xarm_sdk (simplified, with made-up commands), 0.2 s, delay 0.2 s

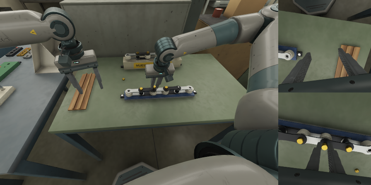R 507 -271 85, 23 -6 -97, 25 97 0, 19. L 526 56 173, 0 0 -100, 0 100 0, 80. Camera 128 -29 533, 61 -24 -75, -36 -93 0
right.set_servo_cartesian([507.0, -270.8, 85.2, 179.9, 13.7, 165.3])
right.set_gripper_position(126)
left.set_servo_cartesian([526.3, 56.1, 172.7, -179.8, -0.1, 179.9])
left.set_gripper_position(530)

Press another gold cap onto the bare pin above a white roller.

right.set_servo_cartesian([507.8, -269.4, 84.1, 180.0, 13.7, 165.3])
right.set_gripper_position(60)
left.set_servo_cartesian([526.2, 56.2, 172.7, -179.8, -0.2, 179.9])
